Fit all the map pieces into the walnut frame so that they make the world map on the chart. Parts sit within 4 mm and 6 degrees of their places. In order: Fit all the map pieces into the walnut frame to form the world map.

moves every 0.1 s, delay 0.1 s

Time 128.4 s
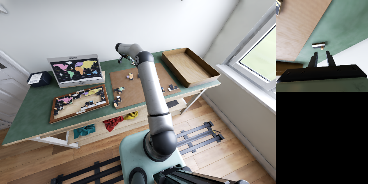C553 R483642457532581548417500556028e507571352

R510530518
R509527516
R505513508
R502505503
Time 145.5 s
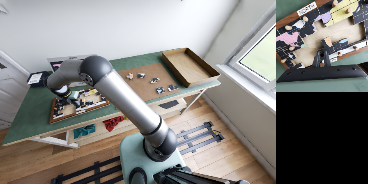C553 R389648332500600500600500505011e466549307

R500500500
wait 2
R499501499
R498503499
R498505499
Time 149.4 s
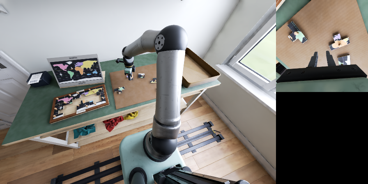C553 R488641394500600500513500599028e529537327

R545503530501482500500e527513514
R544504528501483499500e524514512
R533503522500485499500e518512510
R521503514500488500500
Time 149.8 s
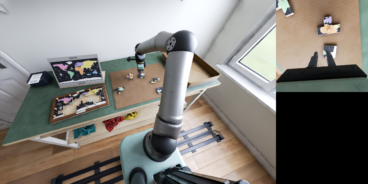C553 R505642405500600500489500599028e538542332

R510506507501493500500
R503509502
R500507500500500500500
R500504499
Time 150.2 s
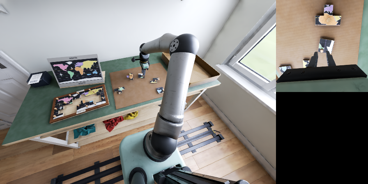C553 R511645409500600500477500597028e542545335

hold
hold
hold
R499507500
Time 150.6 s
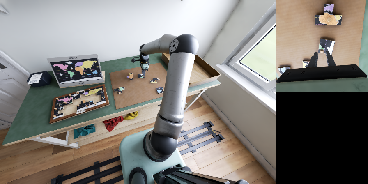C553 R511646409500600500477500597028e542545335

R498515500
R498515500
R500510500
R501505500
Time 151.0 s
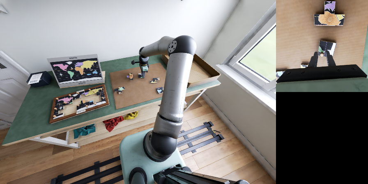C553 R511651409500600500477500597028e541547337

R500502500
hold
R500500500500500500472
hold
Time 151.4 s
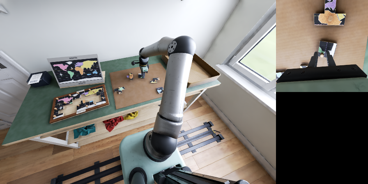C553 R511652409500600500477500597013e541548337

hold
hold
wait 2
R500488500
R499476499500501500500
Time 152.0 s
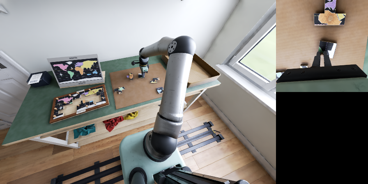C553 R511651409500600500477500597011e541548337

R492474495500508500500
R483479491500515500500
R475486485500518500500
R469492481500519500500
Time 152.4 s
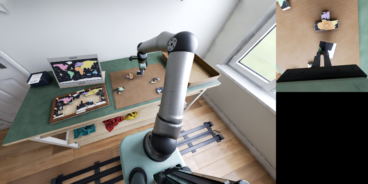C553 R504640405500600500497500600011e536541331

R466496479499519500500
R466497479499518500500
R467498479500518500500
R466498479500519500500
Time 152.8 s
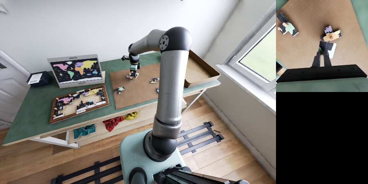C553 R489639396500600500526500597011e527536326

R466498479500519500500
R466498480500518500500
R467499480500518500500
R467499479500519500500
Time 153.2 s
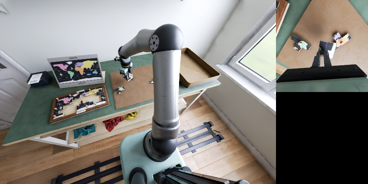C553 R473638386500600500552500585011e518534323

R466498479500519500500
R466499479500519501500
R467499479500519501500
R467499480500518500500
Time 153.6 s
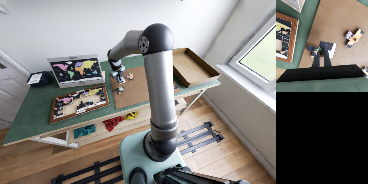C553 R458638377500600500575500566011e510533319

R466500480499518500500
R466500480499519500500e484502496
R466499479500519500500e484502495
R466500479500518500500
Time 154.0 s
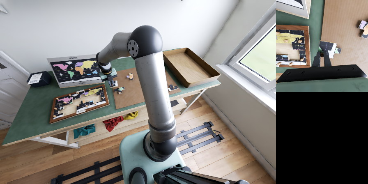C553 R443638368500600500591500542011e502533316

R467501479500518500500
R467500479500519500500
R466500479500519501500
R466501480500519501500
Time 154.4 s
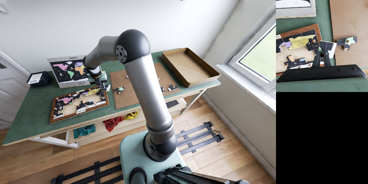C553 R428638358500600500599500514011e493535313

R467501480500519500500
R467501479500518500500
R466501479500518500500
R466501480501519500500
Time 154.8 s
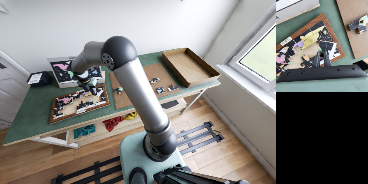C553 R413638349500600500599500485011e483538310

R467502480501519500500
R466501479500519501500
R466502479500518501500
R467502480500518500500
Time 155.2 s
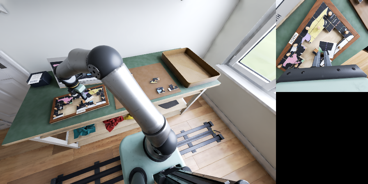C553 R398639340500600500590500457011e473543306

R466502479500519500500
R466503479500519500500
R467504479500518500500
R468506481500518501500
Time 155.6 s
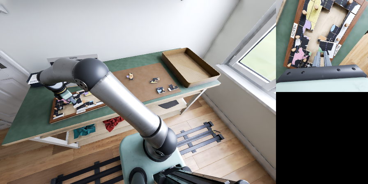C553 R384640332500600500576500435011e464548302

R475510485500516501500
R484513490500513500500
R492513495500508500500
R498512499
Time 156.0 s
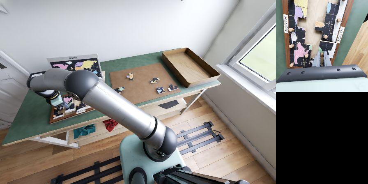C553 R375645326500600500559500419011e455556298

R501508500
R500504500
hold
hold
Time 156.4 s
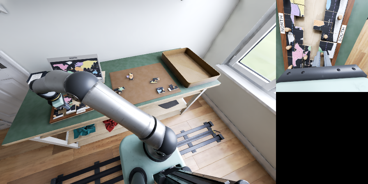C553 R375648326500600500559500419011e455557298

R500500500
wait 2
R500502500
R500504500500501500500
R500505500
R500506499
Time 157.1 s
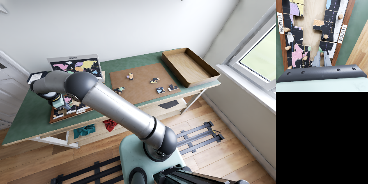C553 R375649326500600500558500419011e454557298

R501506499
R502504500
R501502500e502500504
hold
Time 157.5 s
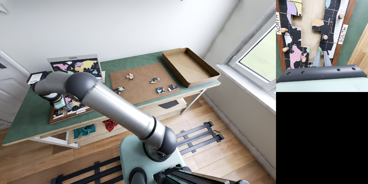C553 R375651326500600500558500419011e454558299

hold
hold
R500500500500500500510
R500500500500500500508
hold
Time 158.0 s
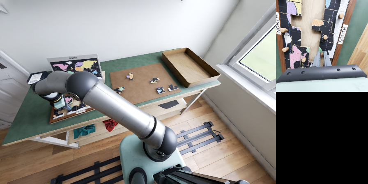C553 R375651326500600500558500419019e454558299

hold
R500498500
R500488500
R502479501500499500509
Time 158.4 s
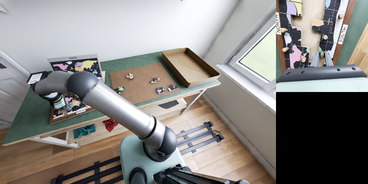C553 R375650326500600500558500419019e455557299

R513480503500496500500
R526485506500493500500
R539491509500491500500
R548495512500491500500
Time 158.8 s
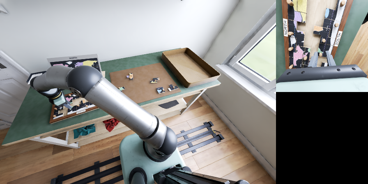C553 R383642328500600500564500423028e464547299

R552497513500491500500
R552497513500491499500
R552498513500491499500
R552498513500491500500
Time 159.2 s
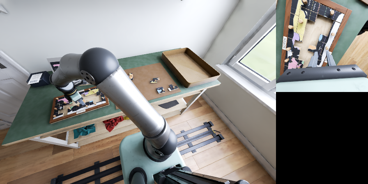C553 R406641333500600500575500433028e479535300

R553498512500491500500
R553498512500491499500
R552498513499491499500
R552498513499491499500
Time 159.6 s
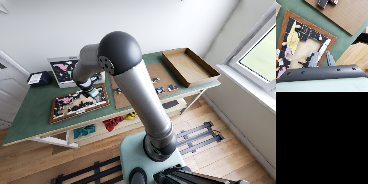C553 R430640339500600500583501445028e494528299

R552499513500491499500
R552499513500491500500
R552499513500492500500
R552499513500492499500
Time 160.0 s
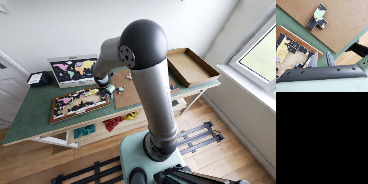C553 R453640345499600500590501457028e506523296

R552500513500491499500
R552500513500491500500
R552500513500491500500
R552500513500491499500
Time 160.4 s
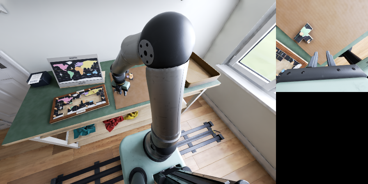C553 R477640350499600500595501470028e515521293

R552500513500491499500
R553500513500491500500
R553501512500491500500
R552501513500491499500
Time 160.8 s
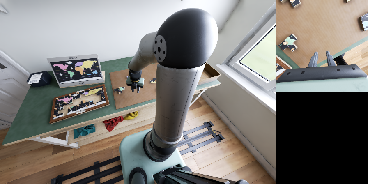C553 R501640356499600500599501483028e521520292

R552501513500491499500
R552501513500491499500
R552501513500491500500
R552502513500491500500
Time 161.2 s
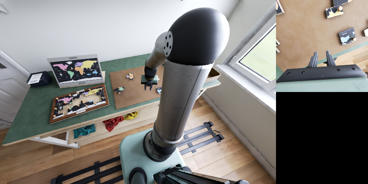C553 R524640362500600500600500497028e526521296

R553502513501491499500
R552502512500491499500
R552502513500491500500
R552503513500491500500
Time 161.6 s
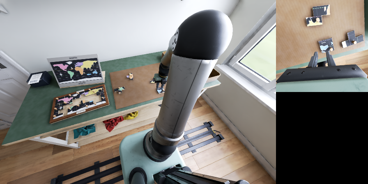C553 R548641367500600500599500512028e533523302

R552503512500491499500e523509516
R550503512501491499500
R539502510501492500500
R524502506500494500500
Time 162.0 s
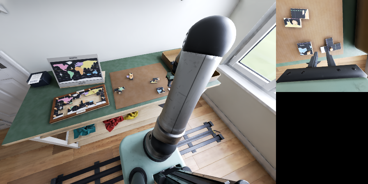C553 R570642372500600500597500525028e542527309

R512505503500497499500
R504508501
R499508500
R499504500500500500500
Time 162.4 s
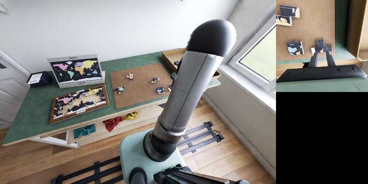C553 R575645374500600500596500529028e544529311

R500501500
hold
hold
R500507500
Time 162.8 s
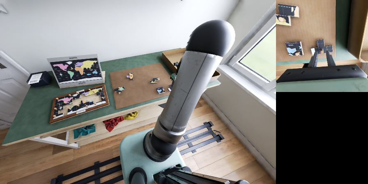C553 R575646374500600500596500529028e544529311

R500514500
R500515500
R499511500
R499505500
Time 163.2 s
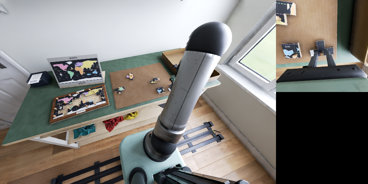C553 R574651374500600500596500529028e546531314

hold
hold
R500500500500500500472
hold
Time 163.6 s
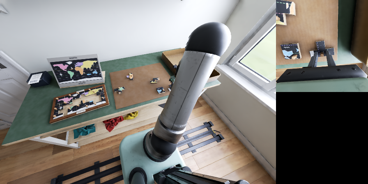C553 R574652374500600500596500529011e546531314

hold
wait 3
R500488500
R498477499500499500500
R488475496500495500500
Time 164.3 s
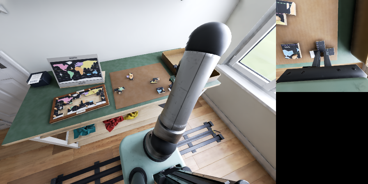C553 R574648373500600500596500530011e544529311

R476480494500491500500
R462486491500490500500
R453492488500489500500
R449495487499489500500
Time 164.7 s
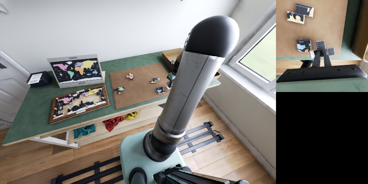C553 R561640370500600501591499542011e537524303

R449497487499489500500
R449498488500489501500
R448498488500489501500
R449498487500489500500
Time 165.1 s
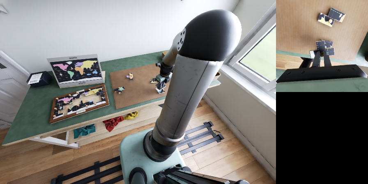C553 R538639365500600500582500557011e530521296

R449498487500490500500
R449498487500490501500
R449499488499489501500
R449499488500489500500
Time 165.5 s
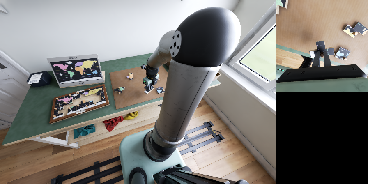C553 R515638359500600500572500570011e525519292

R449499488500489500500
R449499487500489501500
R449500487500490501500
R449500487500490500500
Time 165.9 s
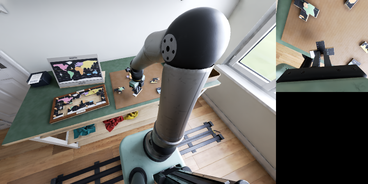C553 R492638353500600500559500581011e520520291

R449500487499489500500
R449500488499489501500
R449500488500489501500
R449500487500489500500
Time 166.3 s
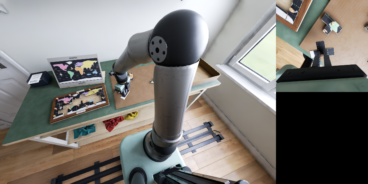C553 R469638348500600500544500590011e514522296

R448500487500489500500
R449500488500489501500
R449501487500490501500
R449501487500490500500
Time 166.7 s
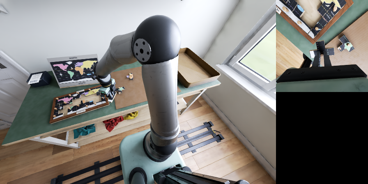C553 R446638342500600500528500596011e504526302

R449501487500489500500
R449501488500489501500
R449501488500489501500
R449502487500489500500
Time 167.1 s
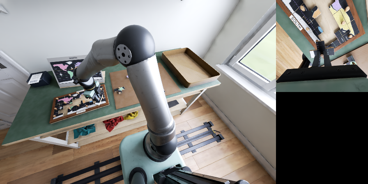C553 R423638336500600500512500599011e492532308

R449502487501489500500
R449502487501490501500
R449502487500490501500
R449502488500489501500
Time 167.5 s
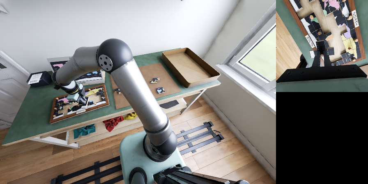C553 R403639331501600500498500600011e481540310

R449503487500489501500
R449504487500489500500
R451505488500490500500
R462509491500491501500
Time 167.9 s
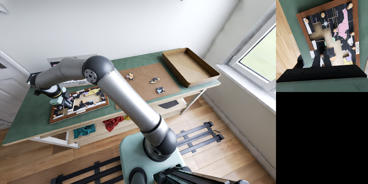C553 R377640325501600500479501598011e460558310

R475513494500492501500
R488514498
R497512499
R501508500
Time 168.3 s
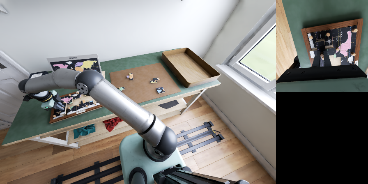C553 R368646323500600500470501595011e454565309

R500504501
hold
R500500500
hold
